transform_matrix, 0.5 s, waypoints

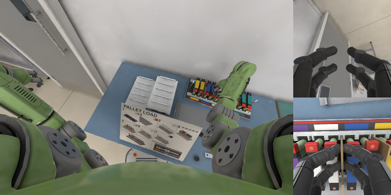R 512 -501 102, 1 1 -100, 36 93 2, 0, tips 18 -8 146, 18 7 146, -18 7 147, -18 -8 147. L 399 519 384, 38 32 -87, -65 76 0, 17, tips 18 16 146, 18 -17 147, -18 -17 146, -18 16 146. Base. Head 0 62. Camera 98 0 824, 47 0 -88, 0 -100 0
right matrix: -0.931 0.364 0.013 0.512 0.364 0.931 0.011 -0.501 -0.008 0.015 -1.000 0.102; gripper: 0.000; thumb: 0.018 -0.008 0.146; index: 0.018 0.007 0.146; middle: -0.018 0.007 0.147; ring: -0.018 -0.008 0.147
left matrix: -0.661 -0.647 0.381 0.399 -0.561 0.763 0.323 0.519 -0.499 0.000 -0.867 0.384; gripper: 0.017; thumb: 0.018 0.016 0.146; index: 0.018 -0.017 0.147; middle: -0.018 -0.017 0.146; ring: -0.018 0.016 0.146
base: 0.000 0.000 0.000
head: 0.000 1.082

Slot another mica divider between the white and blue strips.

right matrix: -0.931 0.364 0.014 0.512 0.364 0.931 0.011 -0.500 -0.009 0.015 -1.000 0.102; gripper: 0.013; thumb: 0.018 -0.014 0.145; index: 0.018 0.014 0.146; middle: -0.018 0.014 0.146; ring: -0.018 -0.014 0.146
left matrix: -0.661 -0.647 0.381 0.399 -0.560 0.763 0.323 0.519 -0.499 0.000 -0.866 0.384; thumb: 0.018 0.016 0.147
head: 0.003 1.081
